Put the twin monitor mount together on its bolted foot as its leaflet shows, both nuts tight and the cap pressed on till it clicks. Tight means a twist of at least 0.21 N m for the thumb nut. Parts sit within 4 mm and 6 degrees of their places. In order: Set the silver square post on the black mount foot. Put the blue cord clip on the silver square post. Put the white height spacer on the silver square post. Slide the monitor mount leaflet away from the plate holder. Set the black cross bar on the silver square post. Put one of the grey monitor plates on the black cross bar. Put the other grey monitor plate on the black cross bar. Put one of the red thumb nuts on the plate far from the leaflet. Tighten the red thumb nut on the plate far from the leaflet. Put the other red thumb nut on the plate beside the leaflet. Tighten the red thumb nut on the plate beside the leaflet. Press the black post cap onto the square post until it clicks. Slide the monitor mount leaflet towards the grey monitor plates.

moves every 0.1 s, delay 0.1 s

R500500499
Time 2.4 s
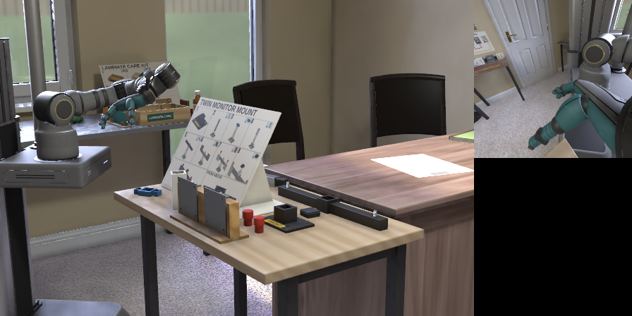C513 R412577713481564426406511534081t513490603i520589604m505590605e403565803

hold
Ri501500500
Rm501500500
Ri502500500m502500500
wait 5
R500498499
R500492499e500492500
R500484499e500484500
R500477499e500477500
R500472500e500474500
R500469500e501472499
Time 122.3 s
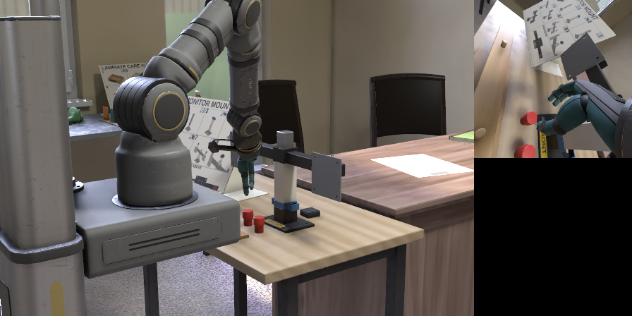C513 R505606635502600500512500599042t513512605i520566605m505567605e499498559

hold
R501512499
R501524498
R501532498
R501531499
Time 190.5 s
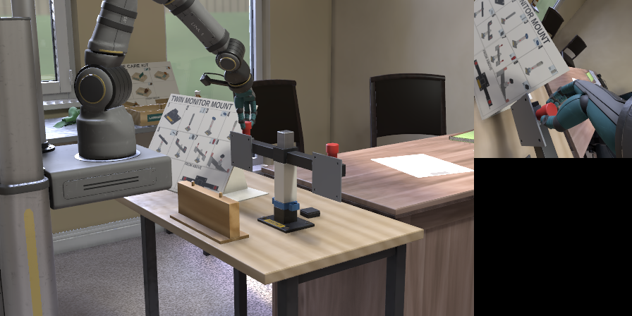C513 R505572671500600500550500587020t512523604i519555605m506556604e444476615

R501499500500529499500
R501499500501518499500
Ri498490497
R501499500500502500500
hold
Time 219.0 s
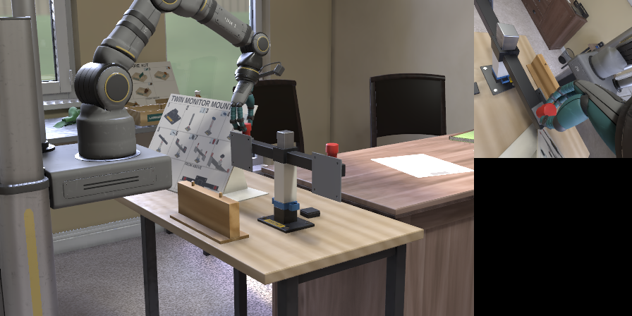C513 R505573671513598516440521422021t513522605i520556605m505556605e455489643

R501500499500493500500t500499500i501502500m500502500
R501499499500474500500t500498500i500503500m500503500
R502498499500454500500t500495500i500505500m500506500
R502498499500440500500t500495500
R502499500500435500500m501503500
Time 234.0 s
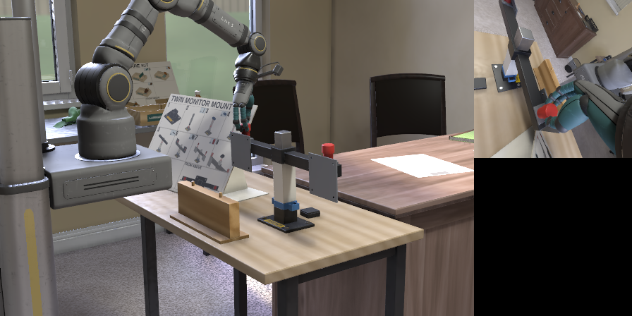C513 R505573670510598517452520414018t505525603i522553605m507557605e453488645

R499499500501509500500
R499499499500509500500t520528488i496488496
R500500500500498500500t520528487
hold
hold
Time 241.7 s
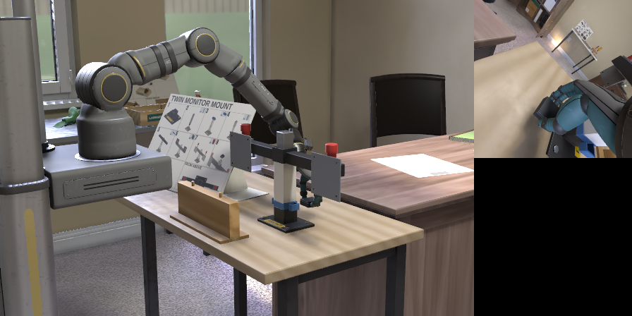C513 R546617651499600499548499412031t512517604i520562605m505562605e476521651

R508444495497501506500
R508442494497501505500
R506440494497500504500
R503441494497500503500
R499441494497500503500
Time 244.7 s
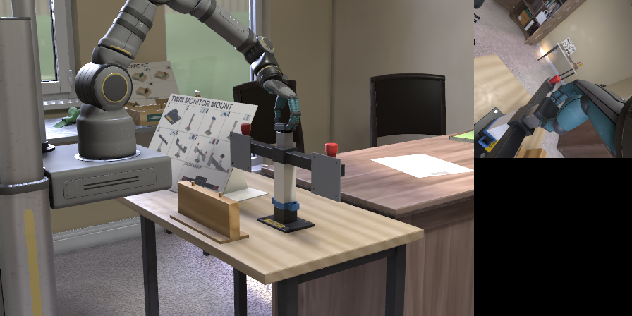C513 R528567635494598480554486417031t512517604i520561605m505561605e454484636

R499502494510500498500
R500503496512500497500
R500503498512500497500
R501504500509500498500
R501504501506500499500
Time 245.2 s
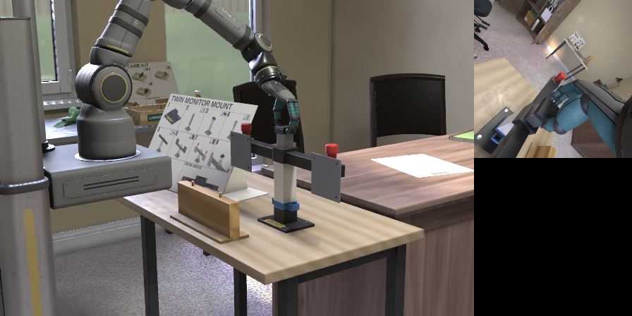C513 R528569634498600496554498416031t512517604i520561605m505561605e451482632

hold
hold
R500500500
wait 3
R501500500
R502500501
R502502501500500501500
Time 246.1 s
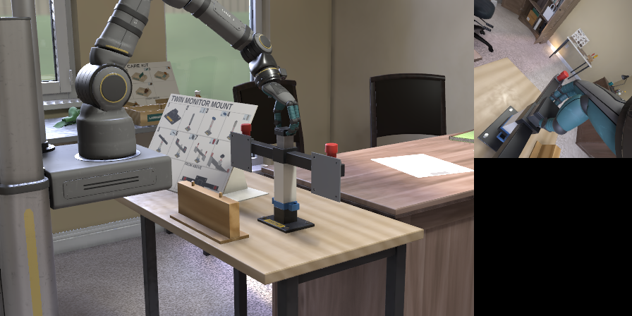C513 R528570635499600500554501416031t512517604i520561605m505561605e450481631

R501504500
R501505500
R500506500
R500508500
R500509500
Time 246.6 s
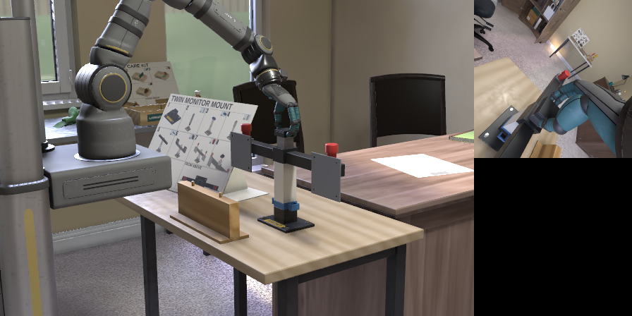C513 R529571635498600500554501416031t512517604i520561605m505561605e451482631

R500509500
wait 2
R500503500t504531489i499484496m500484495
R500498500500500500500t501511498i500494499m500494499
R500497501t500499500i500501500m500501500
R500495501t500499500
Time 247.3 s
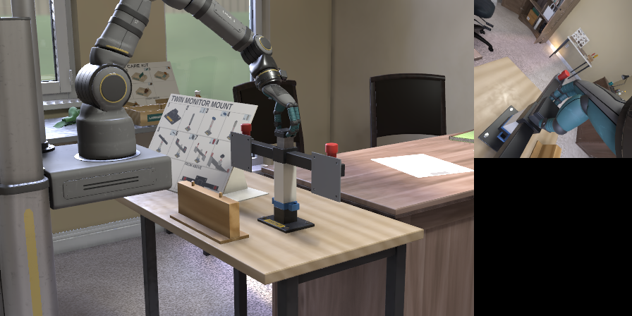C513 R528571635499600500554501416033t512516604i520561605m506562605e451482631

R500483500t500499500i499502500m500502500
R501468500t500499500i500502500m500502500
R501457499t500495499i500506500m500505500
R501454499t501490500i500511500m500510500
R501461499t501492500i500508500m500508500
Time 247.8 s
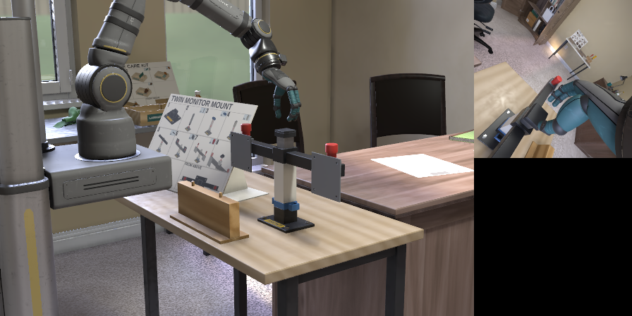C513 R528559635499600500554501416041t512512604i520566605m505566605e447479629

R501470500t501496500i500503500m500504500
R501483500
hold
hold
hold
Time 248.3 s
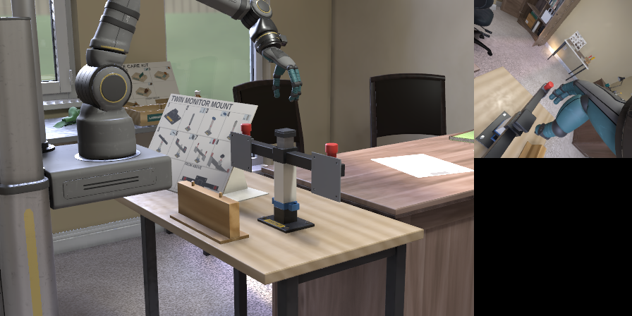C513 R529549635499600500554501416053t513507604i520572605m505572605e444478626

R496499512503495500500t500504500i500498500m500497500
R491499525506490501500t500510500i500492500m500492500
R486498540508486502500t500513500i500488500m500488500
R484498548508484503500t500511500i500488500m500488500
R483497554509482504500t501509499i500496499m500495499
R482497555510480504500t500499500i500498500m500498500
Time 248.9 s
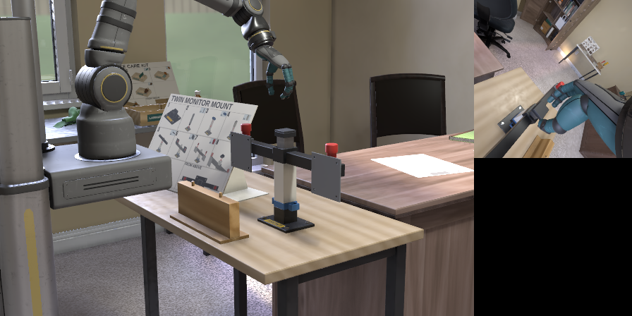C513 R524548648496600508567509426031t513518604i520561605m505561606e441477625

R483497555512478505500t500499500i500499500m500499500
R483496555512477506500t501512497i499492499m500492498
R484496556513475506500t500501500i500498500m500498500
R485496556514474507500t500506499i500497499m500496499
R485498555514473508500t499495502i501503501m500503501
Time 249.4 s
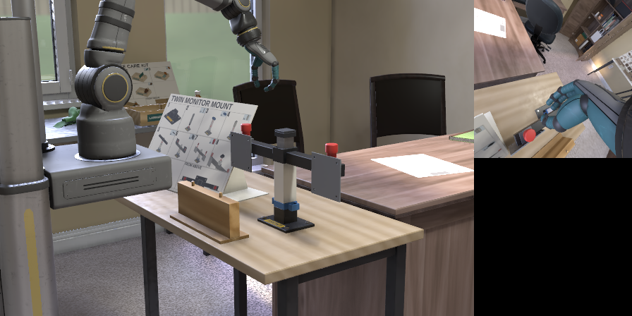C513 R515547674483596521586525456017t514526603i519555605m505555604e439476627

R485499555514472509500
R485501556514472509500
R484503556514473509500t500499500
R483505555514474509500
R482507555514475509500
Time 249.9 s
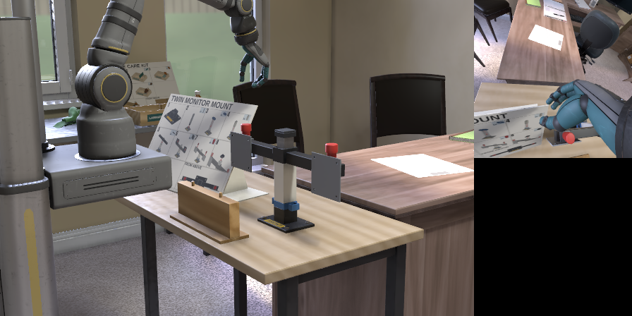C513 R507546701459587528591542503024t513521605i520558606m505557605e446479632

R480510554513477510500
R479513552512478510500
R478516545511481509500
R478517538510484507500
R481516527508488506500
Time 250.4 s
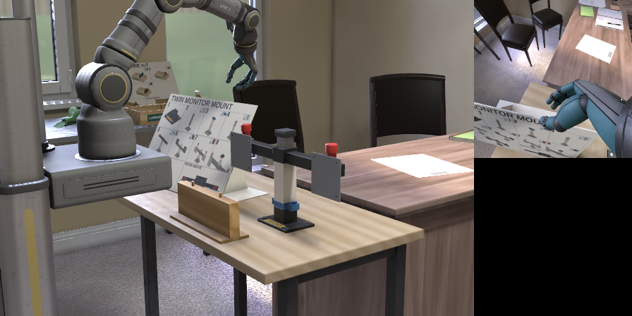C513 R496551725437574524575550543024t513521604i520558606m505557605e457489641

R485514517506492504500
R491509508503496503500
hold
hold
hold
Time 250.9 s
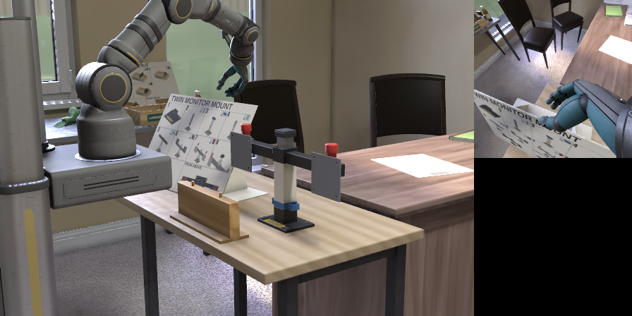C513 R490556733430568521566550556024t513521604i520558606m505557605e461494644

hold
R492507501
R483516503
R477521504
R478521504
R482518504501499500500
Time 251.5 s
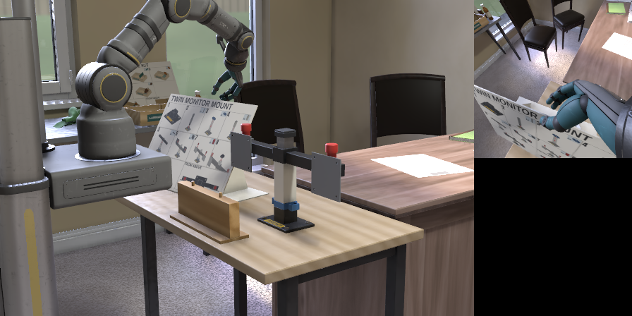C513 R485561734430568521566551556024t513521604i520558606m505557605e460493644

R486514504
R492508502
hold
hold
hold
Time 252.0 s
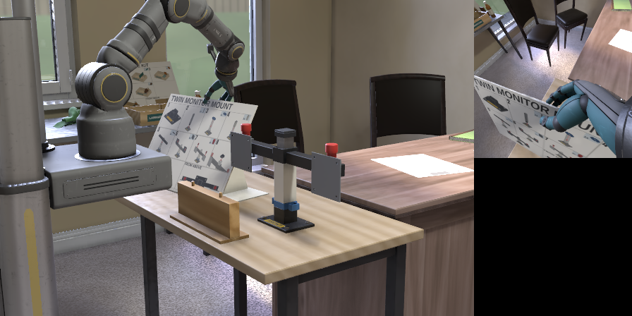C513 R479567736430568521565550557024t513521604i520558606m505557605e460493645

Rt500503500i500496500m500497500
Rt500505500i500494500m500495500
Ri500494500m500495500
Rt500504500i500493500m500495500
Rt500504500i500493500m500495500
Rt500504500i500493500m500495500
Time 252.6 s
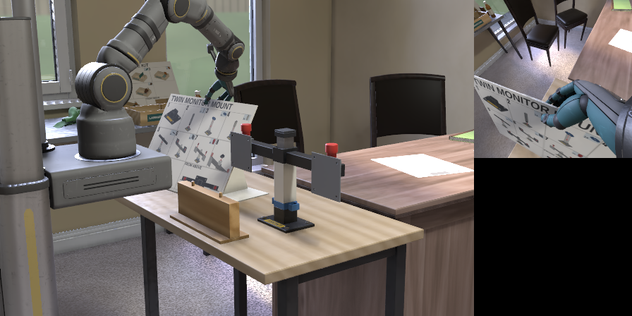C513 R479566735430568521565550557012t513526604i520550606m505552605e460493645

Rt500504500i500493499m500495500
Rt500504500i499494499m500495500
Rt500504500i499498499m500495500
R500500499t500505500m500495500
R500501499t500507498i499495498m500497498
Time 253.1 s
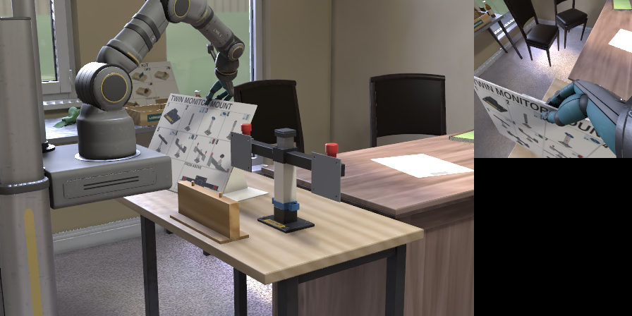C513 R479567736430568521565550557001t513531605i520544606m506545606e460493645

R500502499t502521490i497487495m499490494
Rt505533480i495481491m498484489
Rt505535477i494480489m498483488
R500501499t505535477i493479489m497482488
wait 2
Rm498483489
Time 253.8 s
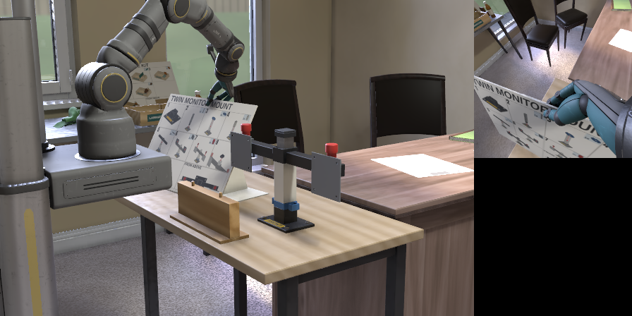C513 R479567736430568522566550557000t513534604i520543606m505543604e460493645

R501502498
R508502492499501500500
R516502485
R524501480
R527501479500501500500
R527501479500501499500
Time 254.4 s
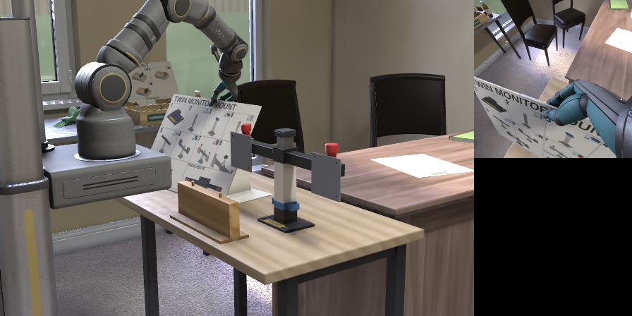C513 R483567732430568522566550556000t513533604i520542605m505543604e461493643

R526501479
R524501479499501499500
R522501479
R520501480500501500500
R519501480
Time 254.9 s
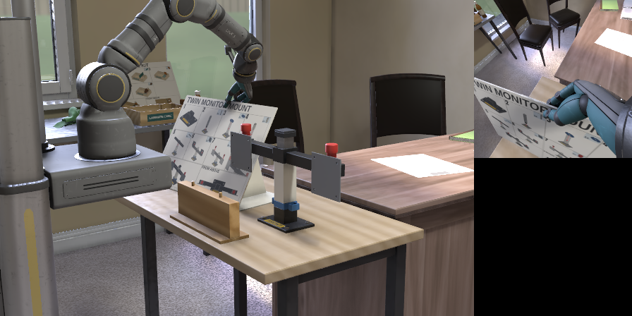C513 R493567723431568523567550555000t513533604i520542605m505543604e464493639

R517501480
R516501481
R515501482
R513501484
R509500489
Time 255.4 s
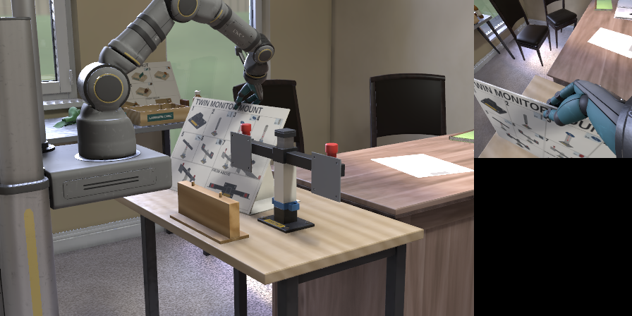C513 R501567715431568524568550554000t513533604i520542605m505543604e466493635

R505500494
hold
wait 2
R502500499t502520491i497489495m499492495
R503499498t500501500i500499500m500499500
R504499498t500499500i500501500m500501500
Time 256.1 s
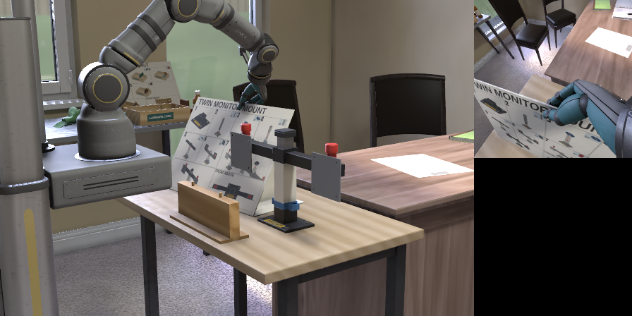C513 R503567712431568524567550554000t513533604i520542605m505543604e467493634

R505497498t500499500i499502500m500502500
R511489496t500499499i500504500m500502499
R519481493500501500500t500499499i500504500m500503500
R525475491t500493499i500511498m500509500
R527473490t500486500i500520497m500514501
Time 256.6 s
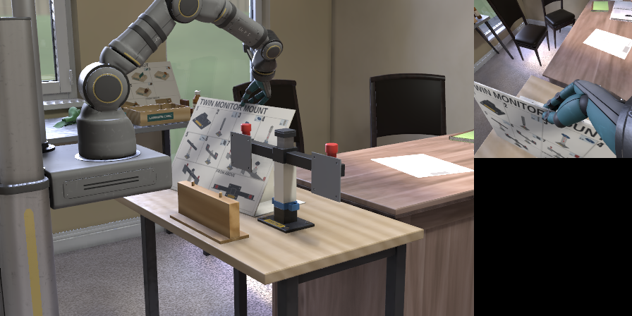C513 R507564711431568524568550554002t513530604i520544606m505545604e467493634

R523477492t500483501i500520499m500518501
R518482494t500486501i500517500m500515501
R511490496t500492500m500510500
R505495498
hold
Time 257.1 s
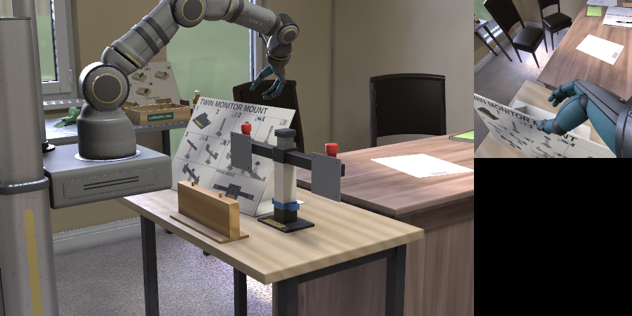C513 R516554707431568524568550554041t513512605i520566605m506566606e470496634

hold
hold
hold
hold
hold
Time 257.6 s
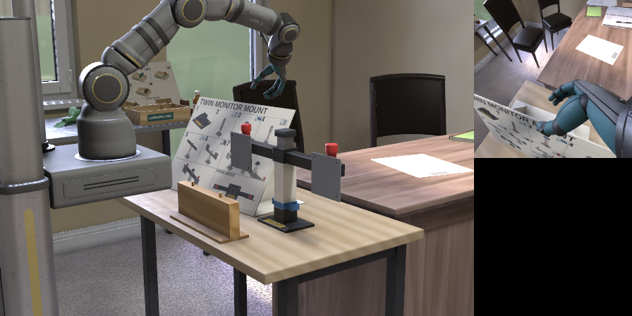C513 R516554707431568524568550554044t513511604i520567605m506568605e470496634

hold
hold
hold
hold
hold
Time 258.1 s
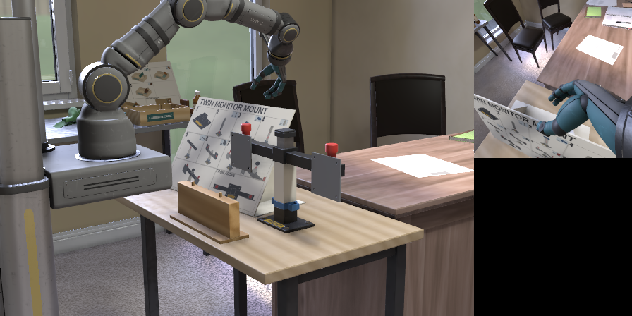C513 R516554707431568524568550554044t513511604i520567605m506568605e470496634

done
